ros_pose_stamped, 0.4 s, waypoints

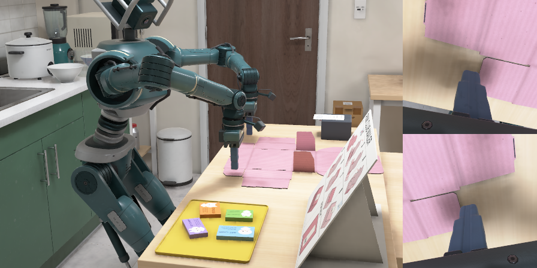R 429 -226 43, 1 0 -100, 1 -100 0, 0. L 420 171 43, 1 0 -100, 2 -100 0, 0. Base. Camera 700 -1853 609, -22 94 -27, 98 22 -2
right_pose: {position: {x: 0.4285, y: -0.2260, z: 0.0434}, orientation: {x: -1.000, y: -0.007, z: -0.006, w: 0.002}}
right_gripper: {position: 0.0000}
left_pose: {position: {x: 0.4198, y: 0.1705, z: 0.0428}, orientation: {x: 1.000, y: 0.010, z: 0.005, w: 0.000}}
left_gripper: {position: 0.0000}
base: {forward: 0.0000, left: 0.0000, turn_left: 0.000}

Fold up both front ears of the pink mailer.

right_pose: {position: {x: 0.4280, y: -0.2257, z: 0.0265}, orientation: {x: -1.000, y: -0.007, z: -0.003, w: 0.002}}
left_pose: {position: {x: 0.4203, y: 0.1701, z: 0.0269}, orientation: {x: 1.000, y: 0.010, z: 0.002, w: 0.001}}
left_gripper: {position: 0.0004}
base: {forward: 0.0000, left: 0.0001, turn_left: 0.000}
